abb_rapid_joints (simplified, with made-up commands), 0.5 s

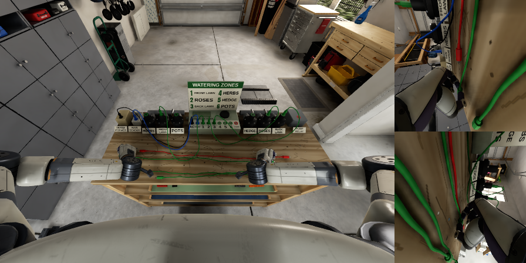R joints 52 56 -107 118 -3 -102 68, 404 -375 889, -2 -78 -62, 100 -3 0, 1, tips 18 36 106, 18 61 108, 6 43 67, -9 40 59, -21 40 53. L joints 59 58 -113 116 -4 -93 66, 433 391 891, 7 78 -62, -100 8 0, 1, tips 18 -36 106, 18 -60 108, 7 -44 66, -10 -41 58, -21 -41 53. Torso joints 815. Base. Head 0 53. Camera 126 0 1518, 60 0 -80, 0 -100 0
T_ROB_R: MoveAbsJ [52.5,55.8,-107.1,118.1,-2.7,-102.4,68.1], v10, fine, tool0;
T_ROB_R: g_MoveTo 0.7;
T_ROB_R: Set_thumb [18.0,36.5,106.0];
T_ROB_R: Set_index [18.0,60.8,108.0];
T_ROB_R: Set_middle [6.5,43.5,66.7];
T_ROB_R: Set_ring [-9.5,40.1,59.0];
T_ROB_R: Set_little [-21.1,40.2,53.5];
T_ROB_L: MoveAbsJ [59.2,58.2,-113.3,116.3,-4.1,-93.2,66.4], v10, fine, tool0;
T_ROB_L: g_MoveTo 1.1;
T_ROB_L: Set_thumb [18.0,-36.0,106.0];
T_ROB_L: Set_index [18.3,-60.4,107.9];
T_ROB_L: Set_middle [6.6,-43.9,65.6];
T_ROB_L: Set_ring [-9.6,-40.8,58.2];
T_ROB_L: Set_little [-21.3,-40.5,53.0];
Set_torso [815.3];
Set_base [0.0,0.0,0.0];
Set_head [-0.1,53.0];

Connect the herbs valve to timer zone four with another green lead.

T_ROB_R: MoveAbsJ [52.5,62.3,-108.0,128.4,-5.7,-105.5,66.7], v150, fine, tool0;
T_ROB_R: g_MoveTo 0.1;
T_ROB_R: Set_thumb [19.0,49.2,98.3];
T_ROB_R: Set_index [21.1,44.4,99.4];
T_ROB_R: Set_middle [6.5,43.5,62.5];
T_ROB_R: Set_ring [-10.0,41.2,55.7];
T_ROB_R: Set_little [-21.2,41.6,50.6];
T_ROB_L: MoveAbsJ [57.1,61.7,-112.9,128.1,-4.6,-104.5,67.9], v150, fine, tool0;
T_ROB_L: g_MoveTo 0.0;
T_ROB_L: Set_thumb [20.0,-53.1,93.8];
T_ROB_L: Set_index [22.8,-39.9,94.5];
T_ROB_L: Set_middle [6.7,-44.9,61.4];
T_ROB_L: Set_ring [-10.5,-43.1,54.6];
T_ROB_L: Set_little [-21.5,-42.0,50.1];
Set_base [0.0,-0.1,0.0];
